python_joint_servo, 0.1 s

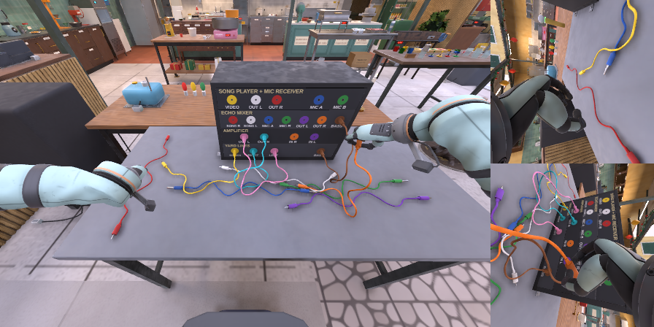R joints 39 70 -4 110 98 -81 -13, 555 -332 213, 48 -23 -85, 50 87 5, 2, tips 14 28 90, 16 48 92, 6 38 53. L joints 96 85 -99 134 67 -98 101, 474 332 118, 6 53 -85, -100 4 -5, 14, tips 14 -21 90, 14 -58 92, 6 -36 63. Torso joints 198. Base. Head 0 35. Camera 176 -1 520, 70 0 -71, 0 -100 0
right.servo_j([0.680, 1.217, -0.065, 1.920, 1.706, -1.420, -0.219])
right.gripper.move(0.002)
right.move_thumb(0.014, 0.028, 0.090)
right.move_index(0.016, 0.048, 0.092)
right.move_middle(0.006, 0.038, 0.053)
left.servo_j([1.674, 1.482, -1.727, 2.339, 1.165, -1.715, 1.760])
left.gripper.move(0.014)
left.move_thumb(0.014, -0.021, 0.090)
left.move_index(0.014, -0.058, 0.092)
left.move_middle(0.006, -0.036, 0.063)
torso.move(0.198)
base.move(0.000, 0.000, 0.000)
head.move(0.000, 0.609)

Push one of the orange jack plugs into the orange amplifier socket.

right.servo_j([0.778, 1.095, -0.165, 1.845, 1.719, -1.410, -0.380])
right.gripper.move(0.000)
right.move_thumb(0.017, 0.046, 0.081)
right.move_index(0.020, 0.030, 0.079)
left.servo_j([1.674, 1.483, -1.727, 2.340, 1.165, -1.714, 1.759])
head.move(-0.002, 0.608)
